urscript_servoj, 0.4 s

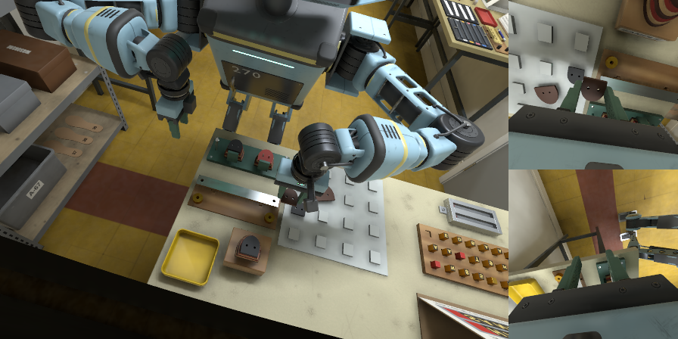R joints 133 46 -90 132 -79 91 -4, 374 -168 111, 0 0 -100, -100 0 0, 46. L joints 128 41 -90 112 95 -92 71, 473 167 87, -1 1 -100, 0 -100 -2, 42. Torso joints 332. Base. Camera 794 61 650, -55 0 -84, -23 96 15
servoj([2.3276, 0.8055, -1.5642, 2.3048, -1.3703, 1.5921, -0.0707]) # right
rq_move(149) # right
servoj([2.2300, 0.7073, -1.5776, 1.9509, 1.6626, -1.6123, 1.2459]) # left
rq_move(158) # left
set_torso([0.332])
set_base([0.000, 0.000, 0.0000])

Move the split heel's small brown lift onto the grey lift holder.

servoj([2.1418, 0.7205, -1.6041, 1.7361, 1.5662, -1.5587, 1.0172]) # left
rq_move(178) # left
